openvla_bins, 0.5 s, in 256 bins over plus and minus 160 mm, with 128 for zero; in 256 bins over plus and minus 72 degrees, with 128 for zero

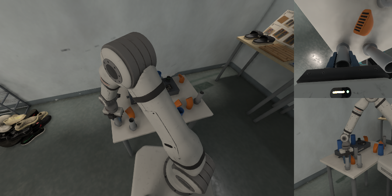R -201 140 750, 0 62 78, 98 14 -11, 37. Base. Camera 753, 0 -62 -79

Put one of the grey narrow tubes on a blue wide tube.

128 119 117 128 128 128 61 128 128 128
